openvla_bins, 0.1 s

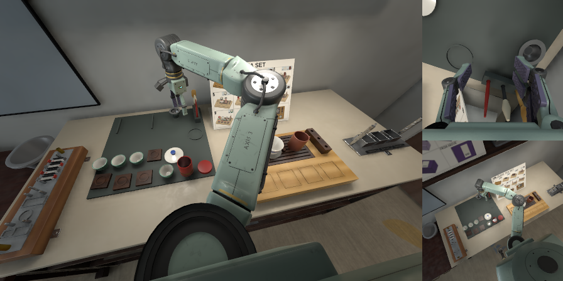R -143 -157 666, 0 65 76, -54 -64 55, 71. Base. Head -11 50. Camera 530, 0 -64 -77

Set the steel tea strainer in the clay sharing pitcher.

117 121 139 128 130 129 151 128 128 128 128 128
